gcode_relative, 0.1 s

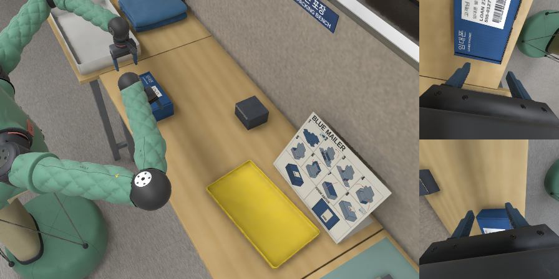R 615 -152 200, 34 1 -94, -94 -4 -34, 70. L 630 186 185, -1 0 -100, -100 -2 1, 80. Base. Camera 286 -1200 1421, 30 53 -79, 87 -49 1

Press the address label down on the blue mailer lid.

T2 G91 G1 X-0.5 Y21.8 Z5.9
